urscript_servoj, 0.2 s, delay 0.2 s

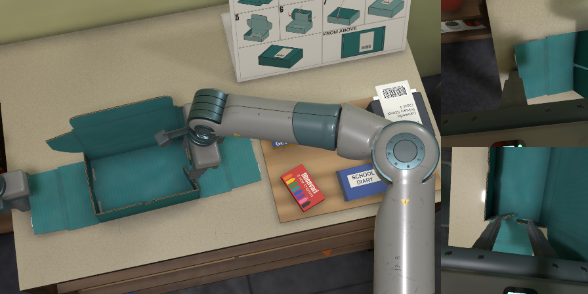R joints 103 21 -108 89 -73 68 -27, 648 -35 76, 1 18 -98, 100 0 1, 60. L joints 106 48 -121 91 -76 68 38, 644 346 25, 0 -9 -100, 2 -100 9, 0. Torso joints 585. Base. Camera 255 -7 1324, 31 -7 -95, -22 -97 0
servoj([1.7924, 0.3723, -1.8860, 1.5550, -1.2818, 1.1803, -0.4675]) # right
rq_move(135) # right
servoj([1.8459, 0.8414, -2.1069, 1.5924, -1.3192, 1.1878, 0.6680]) # left
rq_move(255) # left
set_torso([0.585])
set_base([0.000, 0.000, 0.0000])

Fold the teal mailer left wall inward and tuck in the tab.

servoj([1.7790, 0.3681, -1.8934, 1.5491, -1.2861, 1.1759, -0.4720]) # right
rq_move(133) # right
servoj([1.7732, 0.9476, -1.9606, 1.5331, -1.0717, 1.1450, 0.4508]) # left
set_base([0.000, 0.000, -0.0004])
